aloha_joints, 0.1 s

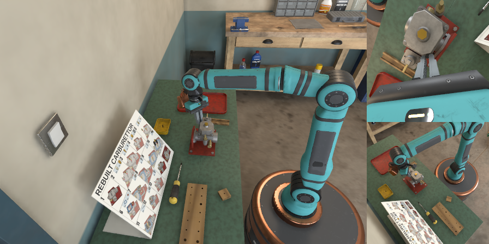R joints -2 2 98 6 90 30, 640 46 115, -18 10 -98, 48 88 0, 8. Camera 338 846 871, 33 -67 -66, -91 -41 -4
[-0.039, 0.043, 1.711, 0.106, 1.567, 0.531, 0.07]

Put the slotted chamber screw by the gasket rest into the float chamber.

[-0.038, 0.043, 1.713, 0.106, 1.565, 0.531, 0.07]
